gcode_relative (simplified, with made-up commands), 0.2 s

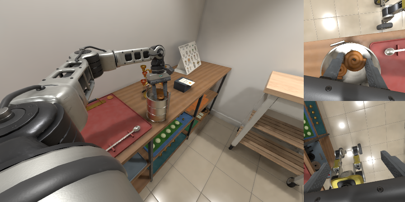R 370 -163 1253, 0 0 -100, 0 -100 0, 110. L 475 370 979, -9 -25 -97, -94 35 -1, 48. Base. Head 45 38. Camera 101 61 1316, 56 56 -62, 71 -71 0

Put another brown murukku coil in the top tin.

T2 G91 G1 X-0.4 Y-0.6 Z-27.5 A0.0 B0.0 C0.0 S46.2
